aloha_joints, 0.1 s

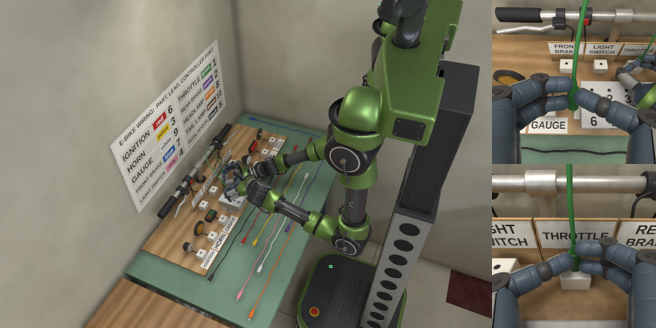R joints -14 13 46 119 -29 -34, 685 -55 43, 97 -2 -23, 1 -100 10, 2, tips 0 -9 127, 12 9 130, -12 12 132. L joints -8 -12 108 45 -52 58, 558 106 153, 81 -1 -59, -6 -100 -6, 2, tips 0 9 127, 12 -10 130, -12 -11 132. Torso joints 733. Base. Camera -37 996 1390, 34 -61 -72, -90 -43 -7
[-0.140, -0.208, 1.890, 0.786, -0.915, 1.021, 0.02, 0.000, 0.009, 0.127, 0.012, -0.010, 0.130, -0.012, -0.011, 0.132, -0.249, 0.235, 0.806, 2.072, -0.508, -0.599, 0.02, 0.000, -0.009, 0.127, 0.012, 0.009, 0.130, -0.012, 0.012, 0.132, 0.733, 0.000, 0.000, 0.000]

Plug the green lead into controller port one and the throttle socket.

[-0.139, -0.204, 1.888, 0.785, -0.918, 1.023, 0.00, 0.000, 0.000, 0.121, 0.012, -0.001, 0.125, -0.012, 0.000, 0.125, -0.247, 0.249, 0.757, 2.107, -0.520, -0.638, 0.00, 0.000, 0.004, 0.118, 0.012, -0.002, 0.123, -0.012, -0.003, 0.123, 0.733, 0.000, 0.000, 0.000]
